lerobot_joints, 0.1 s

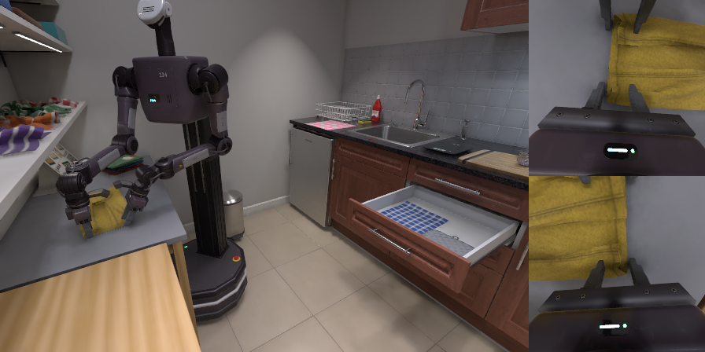R joints 17 -1 -13 71 -24 -91 -108, 507 -124 795, -5 -7 -100, 58 81 -8, 45. L joints -16 -4 -27 97 -1 -54 -11, 405 -48 798, 38 -37 -84, -58 -81 9, 43. Torso joints 821. Base. Camera 1049 788 1356, -87 -31 -39, -33 94 -2
{"right_j1.pos": 17.1, "right_j2.pos": -1.2, "right_j3.pos": -12.8, "right_j4.pos": 70.7, "right_j5.pos": -23.6, "right_j6.pos": -91.3, "right_j7.pos": -108.1, "right_grip.pos": 41, "left_j1.pos": -15.9, "left_j2.pos": -4.3, "left_j3.pos": -27.2, "left_j4.pos": 96.8, "left_j5.pos": -0.8, "left_j6.pos": -53.8, "left_j7.pos": -11.1, "left_grip.pos": 39, "t1.pos": 820.8, "forward.pos": 0.0, "left.pos": 0.0, "turn_left.pos": 0.0}

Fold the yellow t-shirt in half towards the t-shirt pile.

{"right_j1.pos": 16.8, "right_j2.pos": -1.0, "right_j3.pos": -12.6, "right_j4.pos": 71.0, "right_j5.pos": -23.8, "right_j6.pos": -91.3, "right_j7.pos": -108.2, "right_grip.pos": 30, "left_j1.pos": -15.9, "left_j2.pos": -4.2, "left_j3.pos": -27.7, "left_j4.pos": 96.7, "left_j5.pos": -0.3, "left_j6.pos": -53.7, "left_j7.pos": -11.1, "left_grip.pos": 30, "t1.pos": 820.7, "forward.pos": 0.0, "left.pos": 0.0, "turn_left.pos": 0.0}
